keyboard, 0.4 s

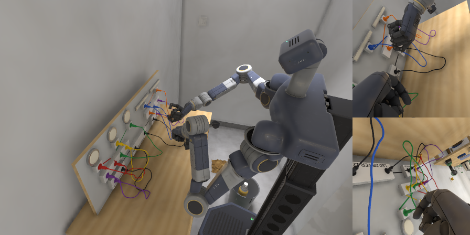R -37 619 897, -98 -16 6, -14 54 -83, 20, tips 17 23 106, 17 72 107, 6 43 74, -10 40 66, -21 39 60. L 49 628 637, -6 100 -2, 33 0 -95, 11, tips 17 -29 106, 18 -65 108, 7 -43 74, -10 -41 66, -22 -40 59. Base. Camera 878, 1 59 80, 100 -2 0

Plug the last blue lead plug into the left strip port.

R> d88 r25 w3 x4 thumb 1 7 0 index 1 -8 0 L> d1
